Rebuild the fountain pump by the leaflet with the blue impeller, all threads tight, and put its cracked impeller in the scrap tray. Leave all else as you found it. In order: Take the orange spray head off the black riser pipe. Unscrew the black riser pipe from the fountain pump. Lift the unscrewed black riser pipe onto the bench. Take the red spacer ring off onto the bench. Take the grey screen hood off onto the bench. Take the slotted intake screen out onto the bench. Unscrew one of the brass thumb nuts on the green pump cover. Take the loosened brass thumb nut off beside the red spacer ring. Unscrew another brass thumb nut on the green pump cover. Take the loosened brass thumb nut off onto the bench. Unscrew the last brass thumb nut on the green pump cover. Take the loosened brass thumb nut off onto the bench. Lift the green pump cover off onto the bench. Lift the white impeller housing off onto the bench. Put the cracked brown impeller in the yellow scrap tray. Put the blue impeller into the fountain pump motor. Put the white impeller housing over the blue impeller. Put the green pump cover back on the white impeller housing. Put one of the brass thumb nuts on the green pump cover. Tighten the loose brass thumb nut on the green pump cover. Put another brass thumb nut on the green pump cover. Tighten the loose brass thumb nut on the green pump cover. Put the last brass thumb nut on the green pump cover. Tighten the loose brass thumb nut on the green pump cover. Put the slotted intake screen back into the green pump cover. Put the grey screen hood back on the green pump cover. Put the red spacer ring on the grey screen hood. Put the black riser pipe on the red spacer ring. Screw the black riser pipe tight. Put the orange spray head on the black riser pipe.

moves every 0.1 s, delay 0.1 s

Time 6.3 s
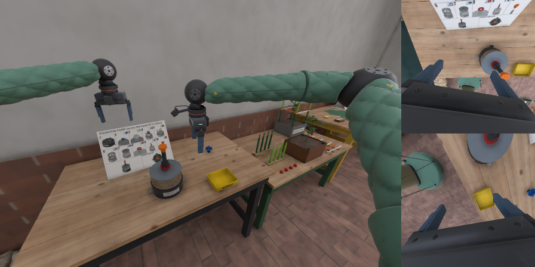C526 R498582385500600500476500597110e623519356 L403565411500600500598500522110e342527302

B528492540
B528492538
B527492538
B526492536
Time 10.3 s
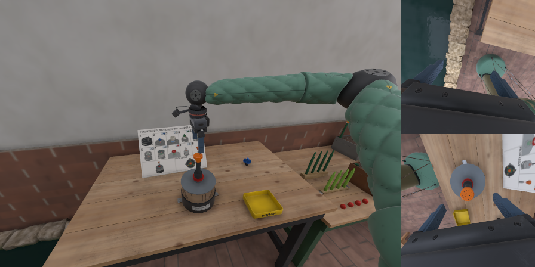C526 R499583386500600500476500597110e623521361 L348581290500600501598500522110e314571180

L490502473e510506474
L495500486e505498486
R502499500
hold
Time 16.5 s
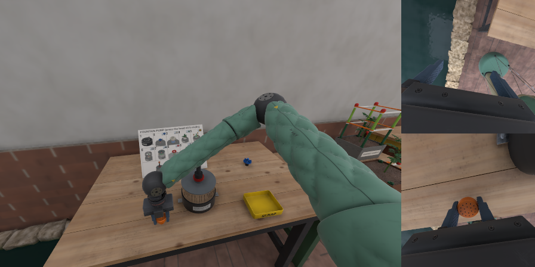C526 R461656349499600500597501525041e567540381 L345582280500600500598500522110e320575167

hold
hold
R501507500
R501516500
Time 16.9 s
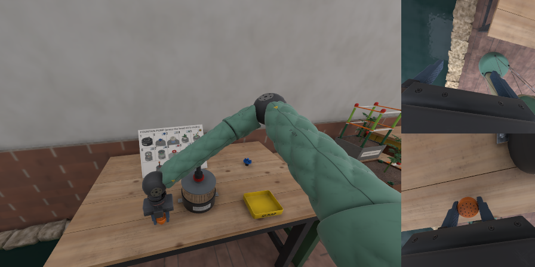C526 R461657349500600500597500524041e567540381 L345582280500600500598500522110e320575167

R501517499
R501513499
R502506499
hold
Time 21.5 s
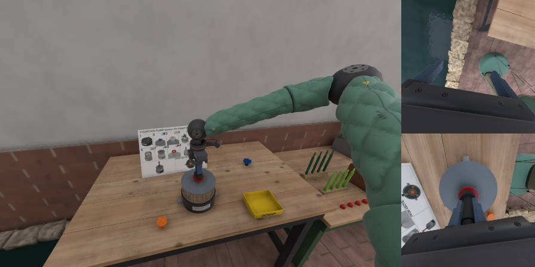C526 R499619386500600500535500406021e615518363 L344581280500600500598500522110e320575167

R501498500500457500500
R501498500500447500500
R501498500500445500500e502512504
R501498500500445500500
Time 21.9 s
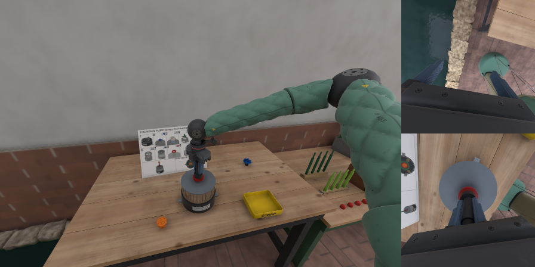C526 R499619386500600500578500437021e616521364 L344582280500600500598500522110e320575167

R501498499500446500500e500511504
R501498499500446500500
R501498499500447500500e499510504
R501498499500446500500
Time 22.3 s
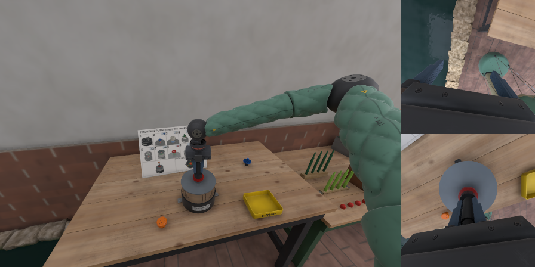C526 R499619386500600500600500504021e618525365 L344581280500600500598500522110e320575167

R501498499500446500500e499510504
R502498500500446500500
R502498500500447500500e498508503
R502498500500446500500
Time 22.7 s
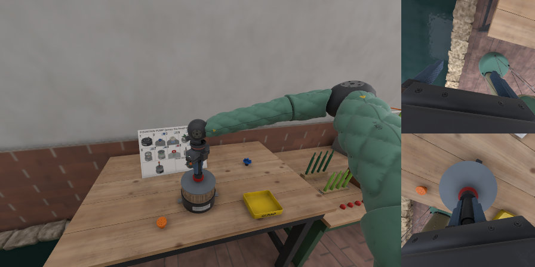C526 R499619386500600500565500576021e619529365 L344582280500600500598500522110e320575167

R501498500500447500500e499506503
R501498500500447500500
R501497500500446500500
R502497500500447500500e497507503
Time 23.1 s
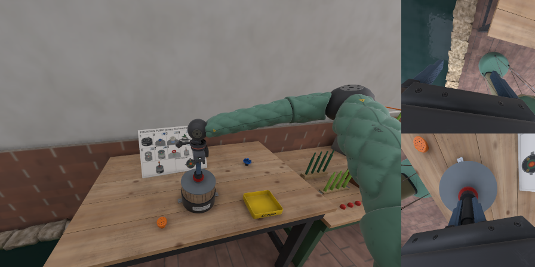C526 R499619386500600500478500598021e620532366 L344582280500600500598500522110e320575167

R502497500500446500500
R502497500500446500500e497506503
R502496500500447500500
R502496500500446500500e496506503
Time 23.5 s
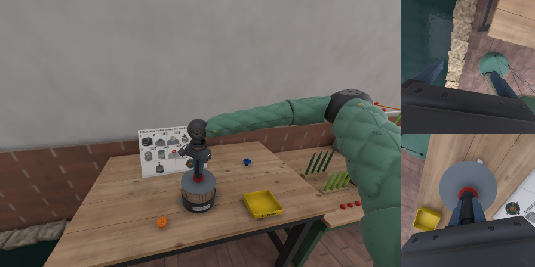C526 R499619386500600500414500551021e621535366 L344582280500600500598500522110e320575167

R502496500500447500500e495506503
R501496500500446500500e496505503
R501495500500451500500e496505503
R501495500500469500500e497502502
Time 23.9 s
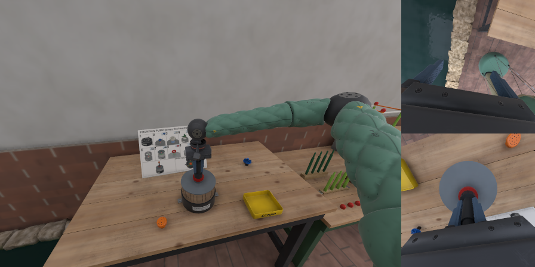C526 R499619386500600500404500472021e621537366 L344582280500600500598500522110e320575167

R502495500500489500500e496501502
hold
hold
R501496500500500500512
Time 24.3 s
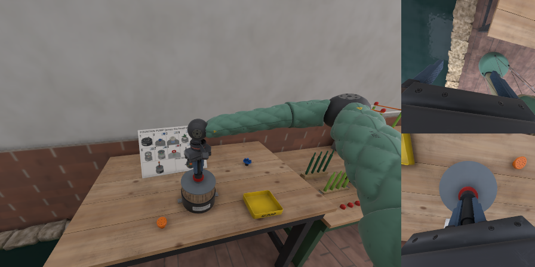C526 R499619386500600500416500446021e622538366 L344582280500600500598500522110e320576167

hold
hold
hold
R501499499500504500500
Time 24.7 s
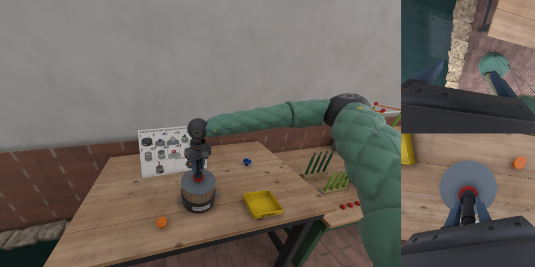C526 R499618386500600500416500446033e622538366 L344582280500600500598500522110e320576167

R501499499500523500500
R502499499500543500500e496496501
R502499499500553500500
R501498499500554500500e494496502
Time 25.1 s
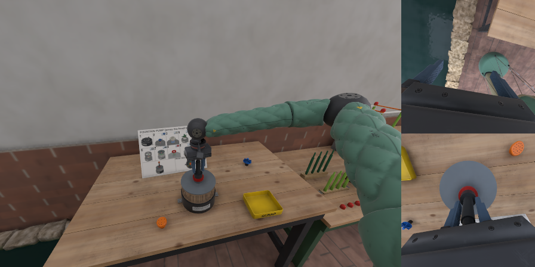C526 R499618386500600500403500477033e621537366 L344582280500600500598500522110e320575167

R501499499500554500500
R501499499500553500500e496494501
R501499499500554500500
R501498500500554500500e495494501
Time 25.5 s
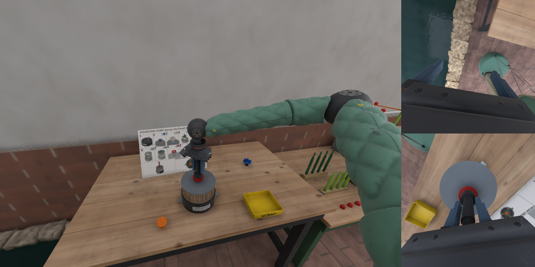C526 R499618386500600499412501547033e621535366 L344582280500600500598500522110e320576167

R501500499500554500500
R501499499501554500500e495494501
R501499499501554500500
R501498499500554500500e494493501
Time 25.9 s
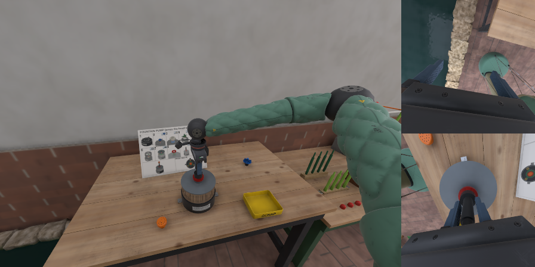C526 R499618386500600499474501597033e620532366 L344582280500600500598500522110e320576167

R501499499500553500500
R501499499500553500500e494493501
R502499499500554500500
R502499500501555500500e494492501
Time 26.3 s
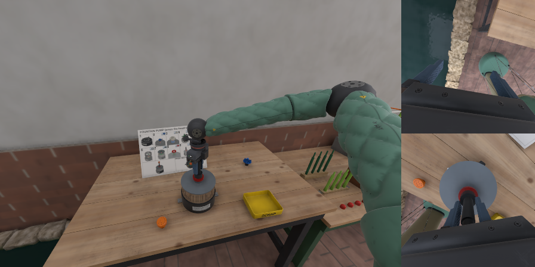C526 R499618386500600500561500579033e619528365 L344581280500600500598500522110e320575167

R501499500501554500500
R501499499500554500500e493492501
R501499499500554500500
R501499499500553500500e493492501
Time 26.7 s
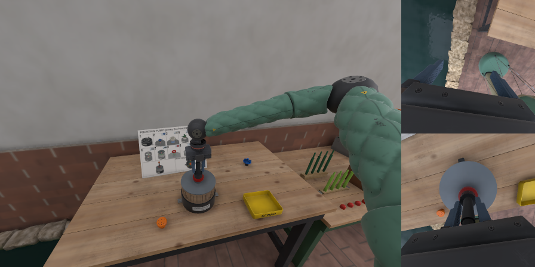C526 R499618386500600500600500507033e618524365 L344582280500600500598500522110e320575167

R501499499500553501500
R501498499500554500500e492490500
R502499499500554500500
R501499500500550500500
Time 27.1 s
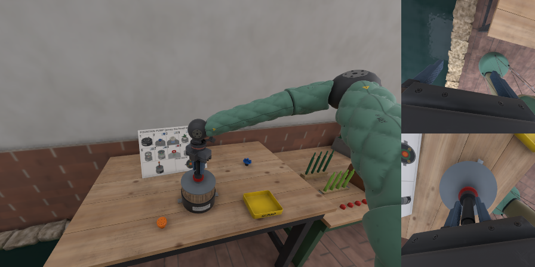C526 R499618386500600500574500433033e616520364 L344582280500600500598500522110e319575167

R501499500500530500500e492494502
hold
R501499499500501500500
R502499499500500500467
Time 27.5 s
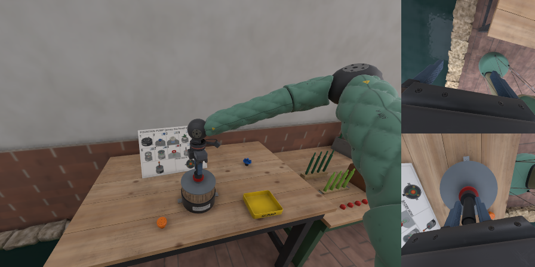C526 R499619386500600500534500406033e615517363 L344582280500600500598500522110e320575167

hold
hold
hold
hold
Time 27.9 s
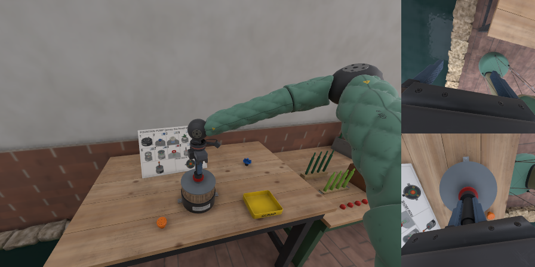C526 R499619386500600500534500406021e615517363 L344582280500600500598500522110e320575167

hold
R501499499500496500500
R501499499500477500500
R501499499500457500500
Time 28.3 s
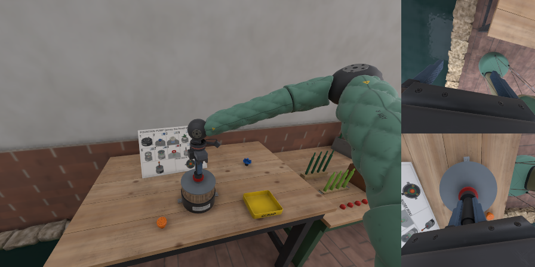C526 R499619386500600500541500409021e615517363 L344582280500600500598500522110e320575167

R501499499500447500500e500511504
R501499499500446500500
R501499499500446500500
R501499499500447500500e501511504
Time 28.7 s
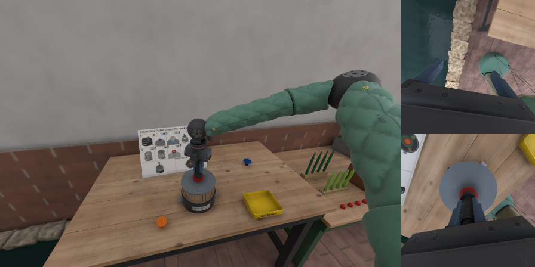C526 R499618386500600500593500464021e617521364 L344581280500600500598500522110e320575167

R501499499500446500500
R501499499500446500500e499510504
R501499499500446500500
R502499499500446500500e499510504
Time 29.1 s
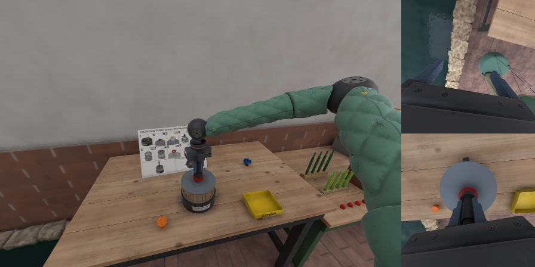C526 R499618386500600500590500544021e618526365 L344581280500600500598500522110e320575167

R502499499500447500500
R502499499500446500500e497510504
R502498499500446500500
R502498499500447500500e498508503
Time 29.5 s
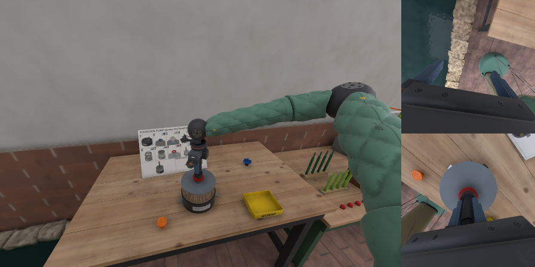C526 R499618386500600500539500592021e620530365 L344582280500600500598500522110e320575167

R502498499500446500500
R502498500500447500500e498507503
R502497500500446500500
R502497500500445500500e498506503
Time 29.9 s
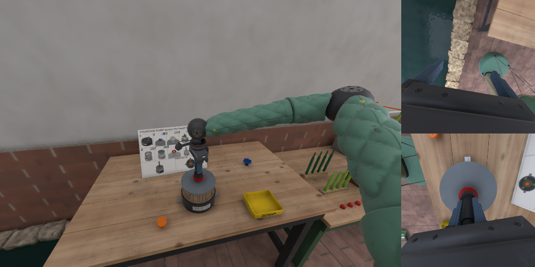C526 R499618386500600500451500587021e621532366 L344581280500600500598500522110e320575167

R502497500500445500500
R502497500500446500500
R502496501500447500500e497506503
R502496501500447500500e495504503
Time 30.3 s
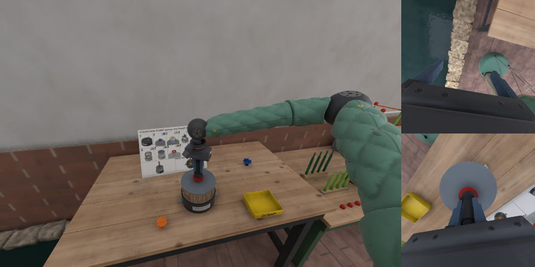C526 R499618386500600500402500521021e621536366 L344582280500600500598500522110e320575167

R502496501500447500500e496506503
R502496501500450500500e498505502
R501496501500469500500
hold
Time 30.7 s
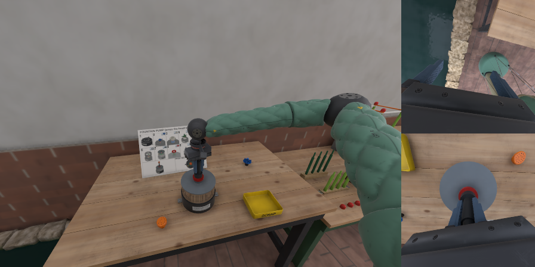C526 R499618386500600500411500454021e622538366 L344581280500600500598500522110e320575167

R501496501500499500500
hold
R501496501500500500512
hold
hold
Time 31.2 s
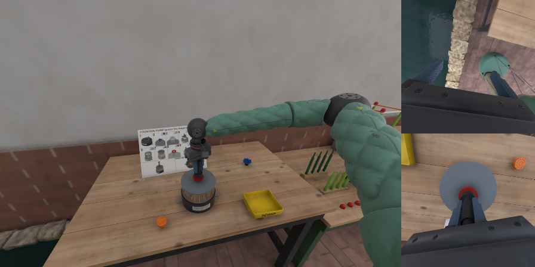C526 R499618386500600500416500446021e622538367 L344581280500600500598500522110e319575167

hold
R501498499500504500500
R501499498500523500500
R501499498500544500500e495496502
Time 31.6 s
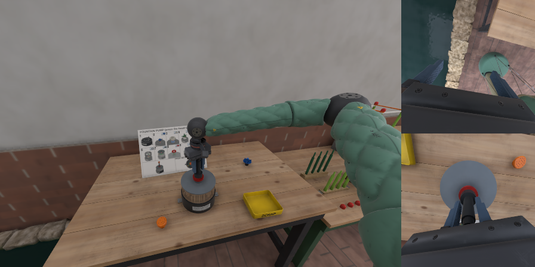C526 R499617386500600500415500448033e622538366 L344581280500600500598500522110e320575167

R502499499500552500500
R501499500500553500500e496494501
R501500499500553500500
R501498499500554500500
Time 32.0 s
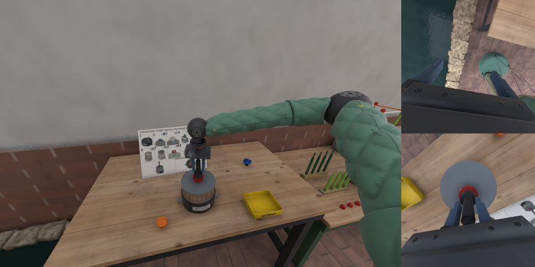C526 R499618386500600499400500507033e621536366 L344582280500600500598500522110e320576167

R501499499500554500500e496494501
R502499500501555500500
R501499499501553500500
R501499499500553500500e493495502
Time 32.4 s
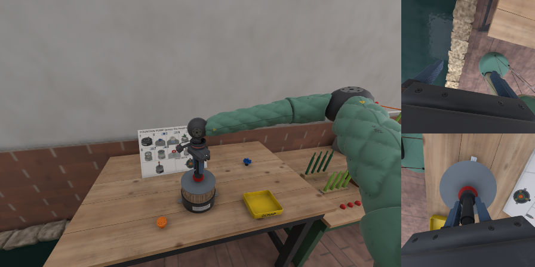C526 R499618386500600500447500585033e621533366 L344581280500600500598500522110e320575167

R501499499500554500500
R501498499500552500500e494493501
R501499499500553501500
R501499499500553500500e494493501
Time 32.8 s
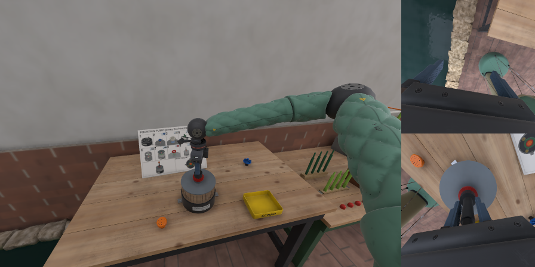C526 R499618386500600499525500597033e620530365 L344582280500600500598500522110e320575167

R502499499500554500500
R501498500501554500500e493492501
R501499500500554500500
R501499499500555500500e492492501
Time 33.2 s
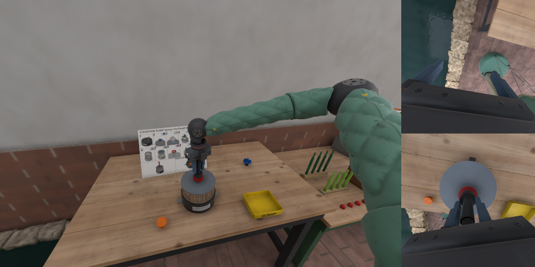C526 R499618386500600500588500548033e619526365 L344582280500600500598500522110e320575167

R501499499500553500500
R501499499500554500500e492491501
R501499499500553500500
R501498499500553500500e490491501
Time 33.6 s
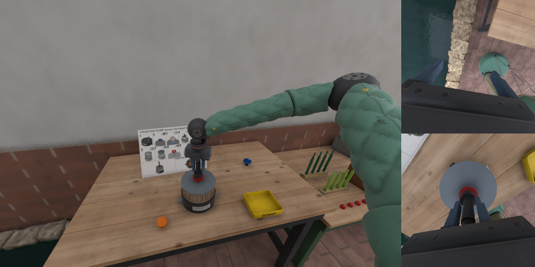C526 R499618386500600500594500467033e617522364 L344582280500600500598500522110e320575167

R502500499500554500500
R501499500500550500500e491490500
R502499500500530500500
R501498499500510500500
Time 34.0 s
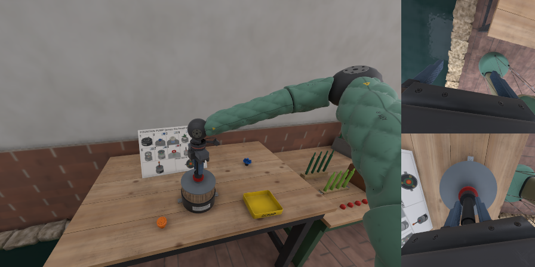C526 R499618386500600500551500414033e615517363 L344582280500600500598500522110e320576167

hold
R501499499500500500467
hold
hold
